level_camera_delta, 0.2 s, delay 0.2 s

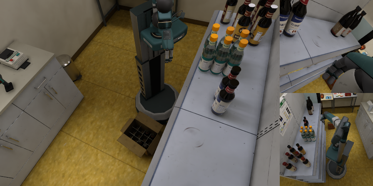R 77 663 630, 0 100 5, 0 5 -100, 47, tips 15 16 125, 21 78 125, 4 78 125. Base. Camera 2104, -8 85 53, 100 10 0

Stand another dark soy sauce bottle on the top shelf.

R500538500500500500501t500500500i500500500m500500500 B500500500
